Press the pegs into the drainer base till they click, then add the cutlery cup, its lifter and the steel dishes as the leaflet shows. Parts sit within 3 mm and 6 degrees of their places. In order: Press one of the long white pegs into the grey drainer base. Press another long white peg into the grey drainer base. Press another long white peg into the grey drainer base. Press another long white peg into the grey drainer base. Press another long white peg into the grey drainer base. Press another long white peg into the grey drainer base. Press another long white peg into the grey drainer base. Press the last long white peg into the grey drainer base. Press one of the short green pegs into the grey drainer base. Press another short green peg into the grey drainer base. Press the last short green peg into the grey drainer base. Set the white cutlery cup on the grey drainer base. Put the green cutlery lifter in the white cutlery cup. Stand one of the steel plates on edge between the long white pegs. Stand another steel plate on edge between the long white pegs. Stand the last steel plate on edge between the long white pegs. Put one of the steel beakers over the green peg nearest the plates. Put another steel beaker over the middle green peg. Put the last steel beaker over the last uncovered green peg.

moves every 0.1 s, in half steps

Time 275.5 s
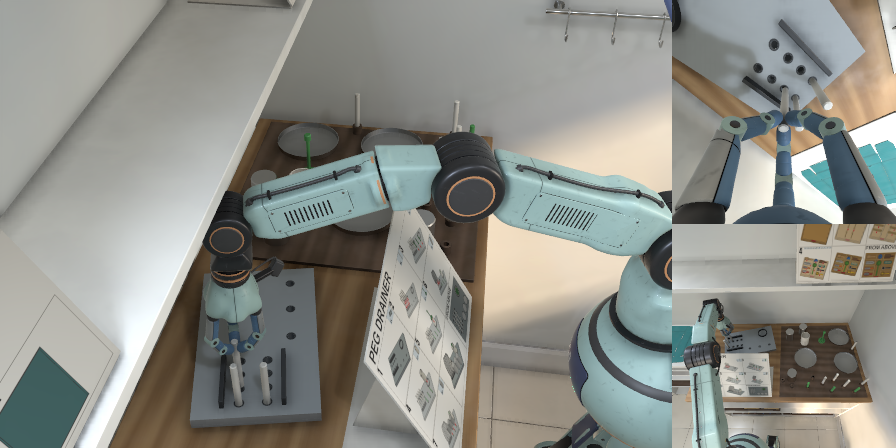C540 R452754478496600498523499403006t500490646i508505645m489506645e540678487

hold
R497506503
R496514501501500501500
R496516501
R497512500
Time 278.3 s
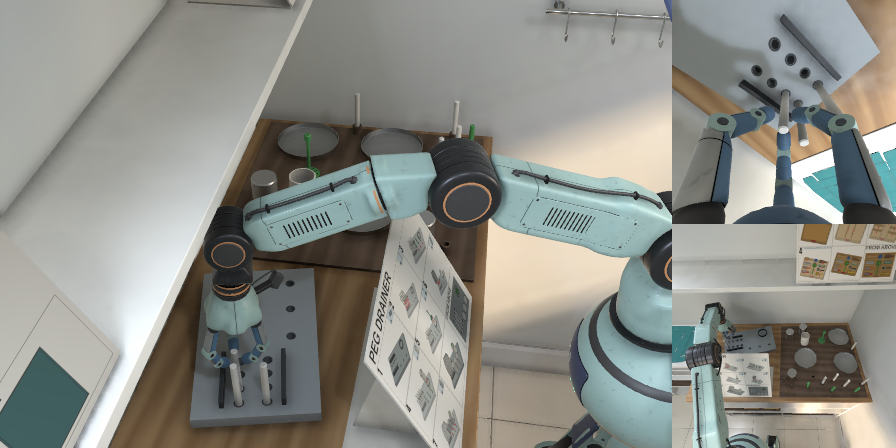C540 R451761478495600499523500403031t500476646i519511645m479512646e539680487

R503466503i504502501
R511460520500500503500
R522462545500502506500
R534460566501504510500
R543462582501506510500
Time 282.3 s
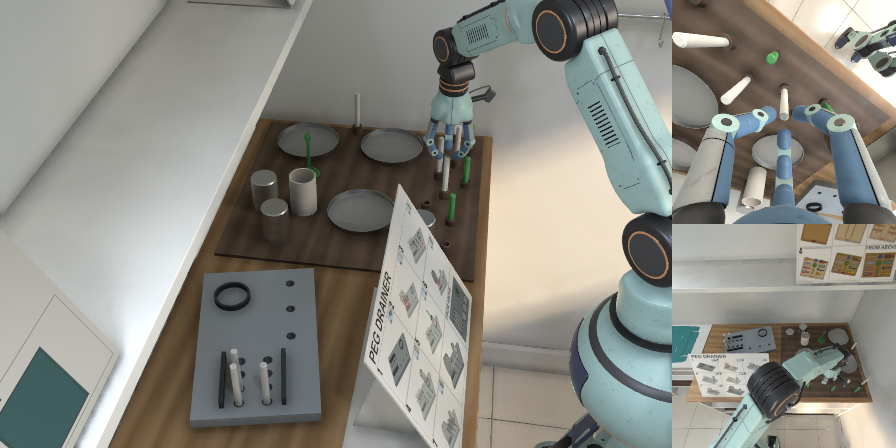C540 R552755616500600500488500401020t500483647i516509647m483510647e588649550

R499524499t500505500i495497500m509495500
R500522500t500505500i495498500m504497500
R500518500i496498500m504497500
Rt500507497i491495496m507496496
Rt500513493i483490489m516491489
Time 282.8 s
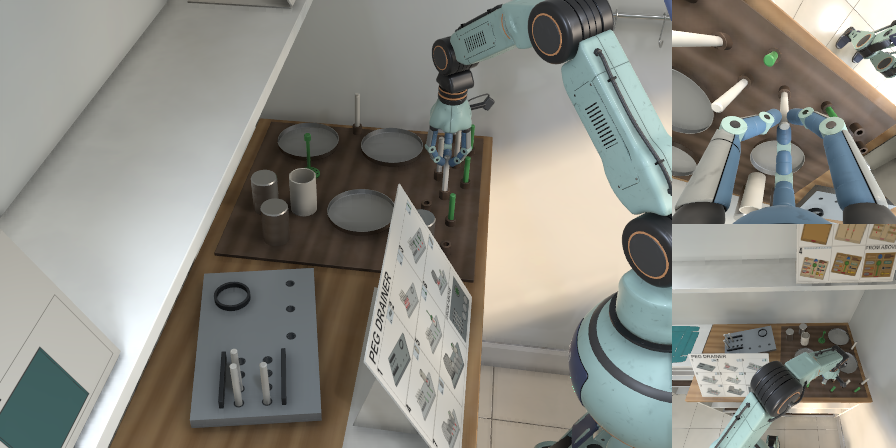C540 R552760616500600500488500401008t500488646i510506647m489506647e587651551

Rt500515491i480488486m520489486
Rt500512493i484490489m516491489
Ri485491490m515492491
R500500500t500511494
Rt500512493i484490489m515492490
hold
R500498500
R500482500t500513493i483490488m516491489
R499466499t500514492i482489487m517490488
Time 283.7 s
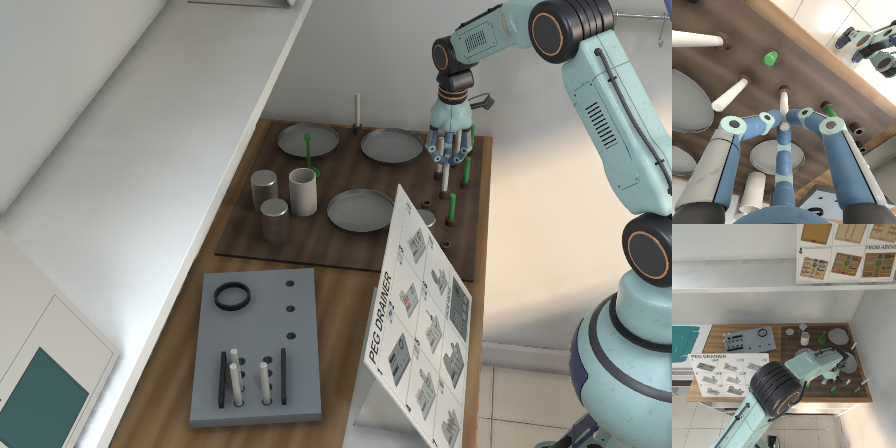C540 R552758616500600500488500401006t500489646i510506646m490505645e587650551

R488466487m518490488
R474474472i481489487
R457478453t500515492m519490488
R442480437500498500500
R432482427
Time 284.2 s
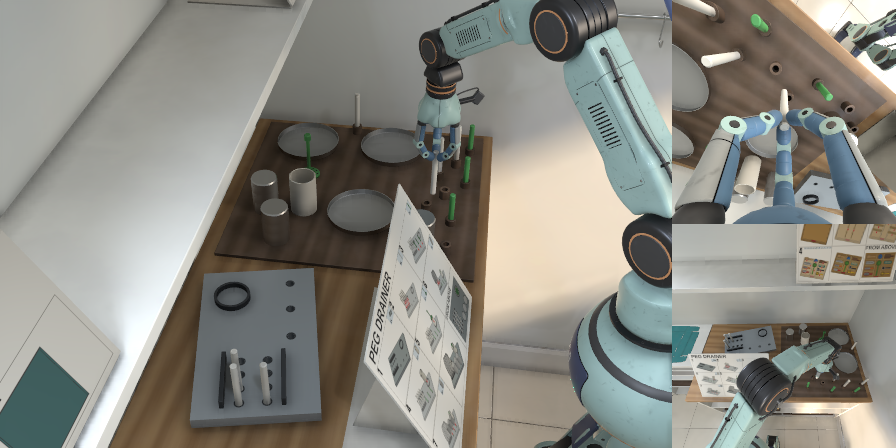C540 R543751606500600500488500401006t500489646i509506646m490505645e585645543

R428486422
R428486422499498501500
R431488422
R430490421497498500500t500514492i482489487m518491488
R428492419
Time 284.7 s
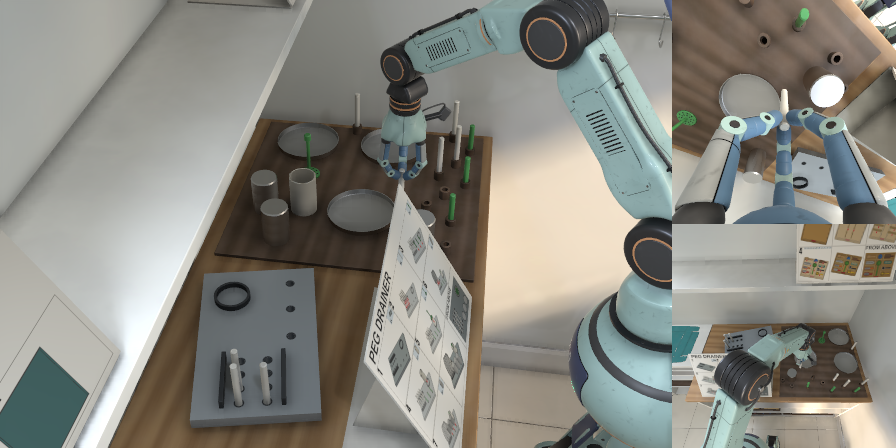C540 R524747585500600500490500401006t500489646i509506646m490505645e579643532

R430494418499498501500
R431494417
R433494415499498501500
R435496415499498501500
R438496415499498501500
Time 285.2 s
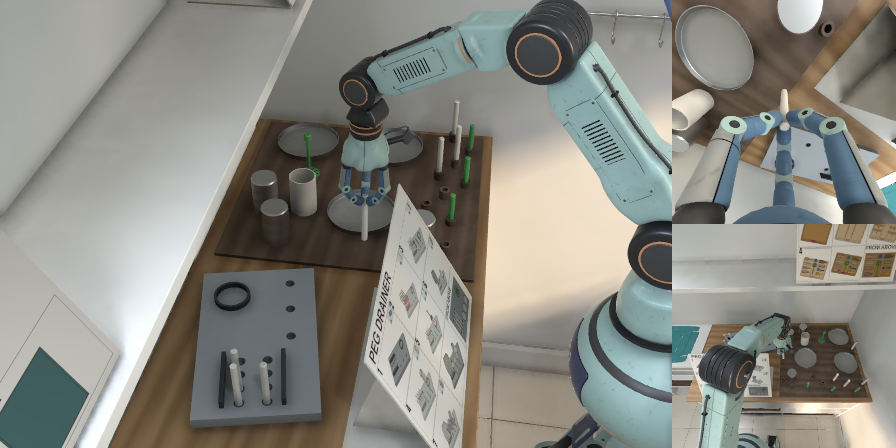C540 R505745562500600500491500400006t500489646i509506646m490505645e572643523

R438496413499498501500
R438496410500498503500
R441496410
R444496410499498501500
R444498407
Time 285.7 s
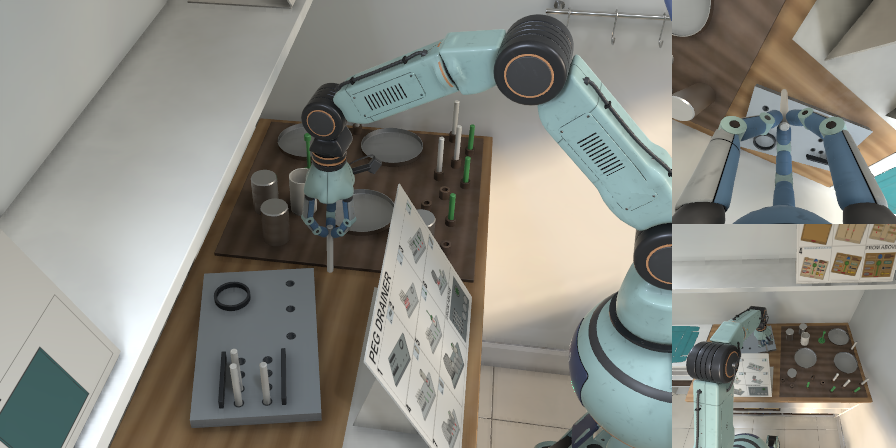C540 R489744537499600500493500400006t500489646i509506646m490505645e564646513

R446500406499498501500
R450502405499496501500
R452504400
R454504403499498501500
R457506403
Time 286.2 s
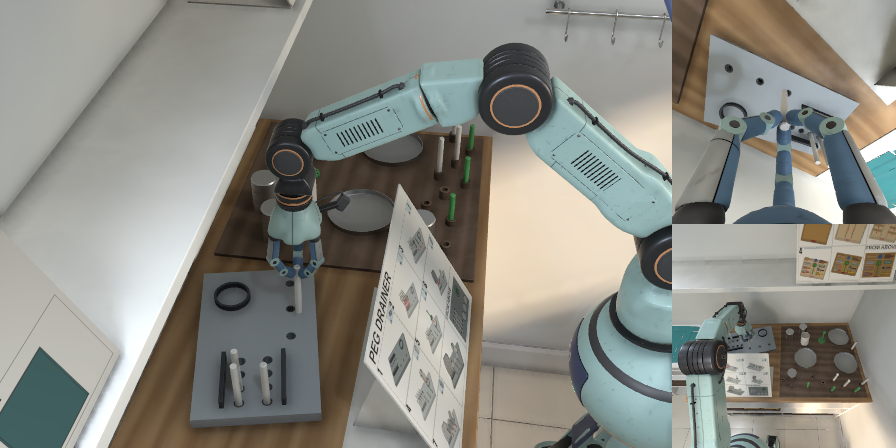C540 R475745510499600500495500400006t500489646i509506646m490505645e557652502

R459510402499498501500
R460516401500498500500
R463520404500498500500
R471522418499498499500
R479522433
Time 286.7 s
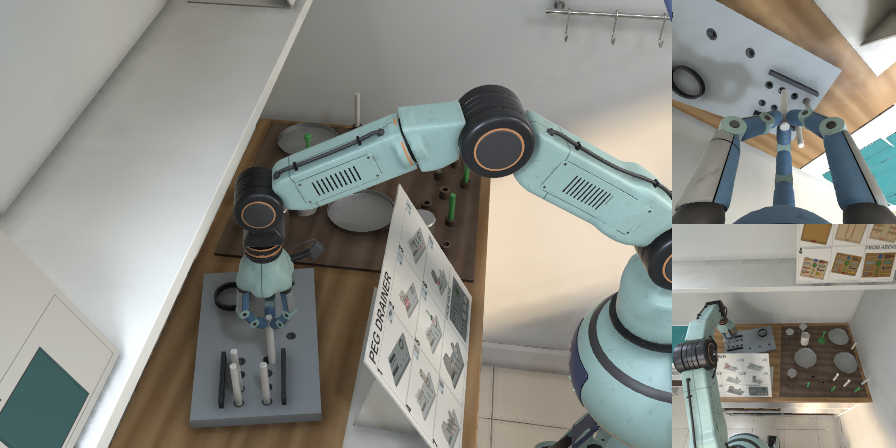C540 R465749485500600500497500400006t500489646i509506646m490505645e548662491

R487522460
R494520481
R497512494
hold
hold
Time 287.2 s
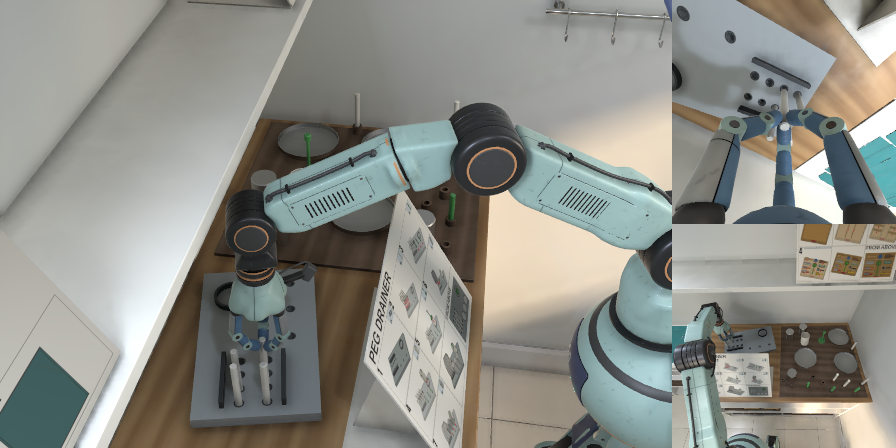C540 R463753479500600500497500400006t500489646i509506646m490505645e546666488

hold
R501508501501500499500
R500516503
R499516501501500499500
R499512499
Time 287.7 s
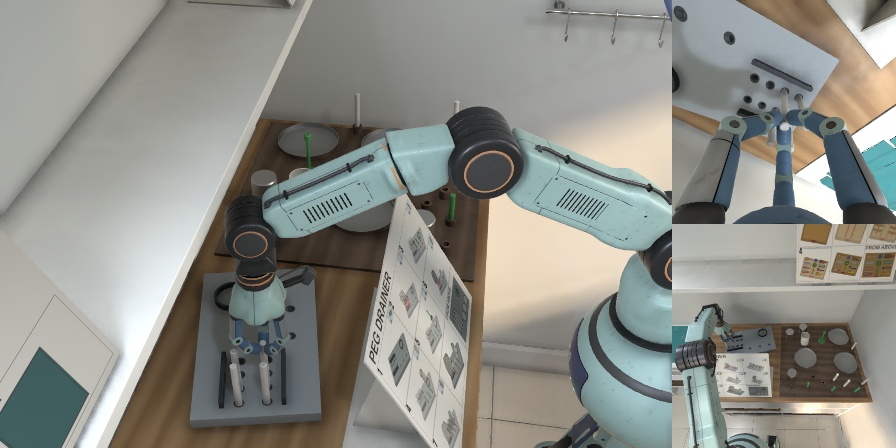C540 R463756479501600501497501400006t500489646i510506646m490505645e545667488

R500512497
R500512500i482488487
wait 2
R500504500
hold
R500506500t499515491i481488486m519491488
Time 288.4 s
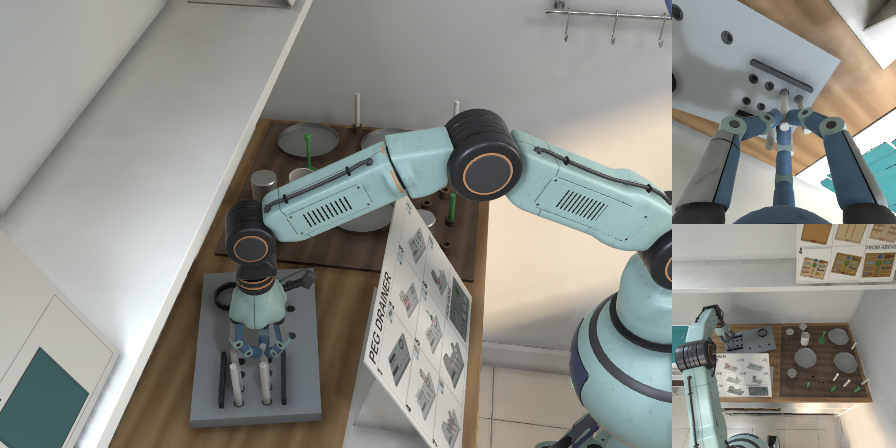C540 R463758479501600501497501400006t500489646i510506646m490505645e545668487

R500512500
R500518500
R500522500
R500524500t499515491i480487485m520490487
R500528500t499516491i478486484m521489486
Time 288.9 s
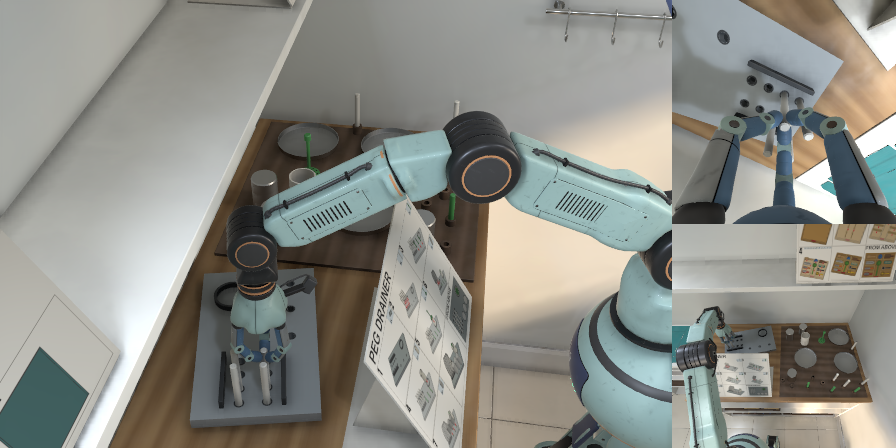C540 R463760479500600501497501400006t500490645i510506645m491506645e544669487

R500526500t499517490i477486483m522489485
R500526500t500519489i476486482m523486483
Ri475486481m523486482
Rm524486482
Rt500520488i475485481
R500522500t500515491i480488486m519489487
R500516500t500505497i493496496m507496496
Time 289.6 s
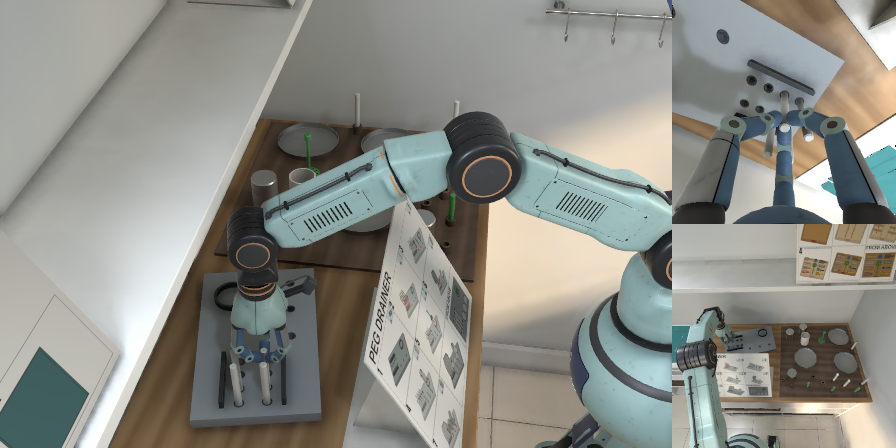C540 R463761479500600501497501400006t500490645i510506645m491505644e544669487

R500510500t500499500i501500500m499500500
R499506501t500497500i502501500m498501500
R499502501t500495500i504502500m496502500
Rt500485501i512507501m488507501
R500494500t500485501i513508501m486508501
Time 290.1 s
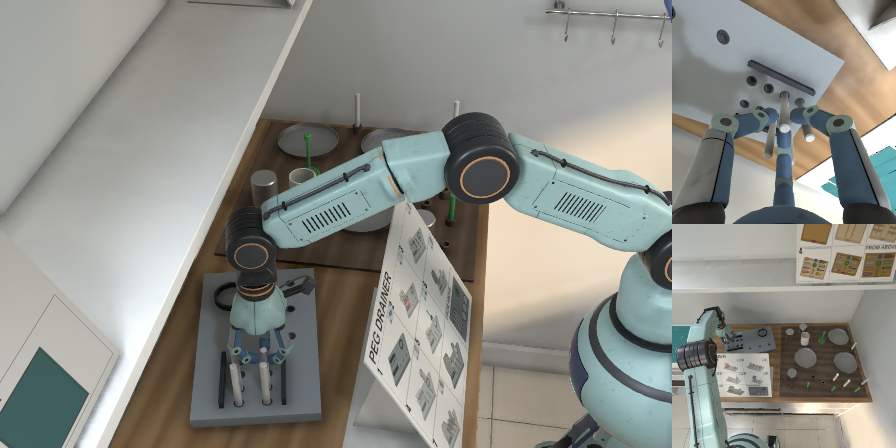C540 R463761479501600501497501400024t500479646i517510645m484509645e544670487

R500482500t500490501i509505501m490506501
R500468503m496502501
R506464521500502500500
R512468546500508500500m500500501
R520472572500512500500
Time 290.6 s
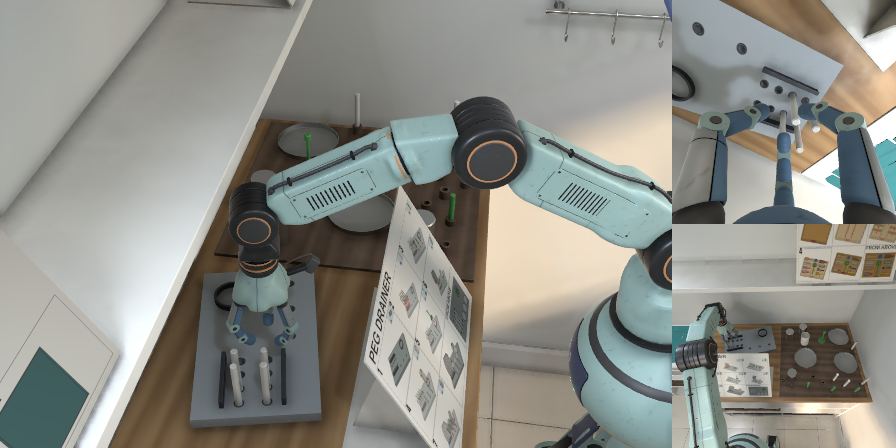C540 R465753486500600501493501400038t500473646i523513646m477513646e546665490

R528476589500516500500
R531478599501518501500
R534482602501518501500
R537486602501518501500
R537488599501518501500
